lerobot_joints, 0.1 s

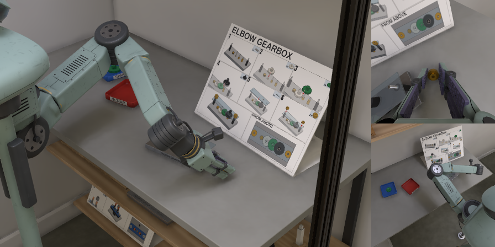R joints -3 108 94 130 121 89 -88, 561 -384 35, 65 -24 -72, -57 -78 -26, 25. Torso joints 618. Base. Camera -470 -1032 981, 67 50 -55, 59 -81 -2
{"j1.pos": -3.2, "j2.pos": 107.8, "j3.pos": 94.0, "j4.pos": 129.7, "j5.pos": 120.7, "j6.pos": 89.3, "j7.pos": -88.0, "grip.pos": 21, "t1.pos": 618.2, "forward.pos": 0.0, "left.pos": 0.0, "turn_left.pos": 0.0}

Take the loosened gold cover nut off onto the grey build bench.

{"j1.pos": -0.9, "j2.pos": 107.5, "j3.pos": 96.3, "j4.pos": 131.9, "j5.pos": 126.7, "j6.pos": 92.7, "j7.pos": -96.1, "grip.pos": 13, "t1.pos": 618.2, "forward.pos": -0.2, "left.pos": -0.1, "turn_left.pos": 0.0}
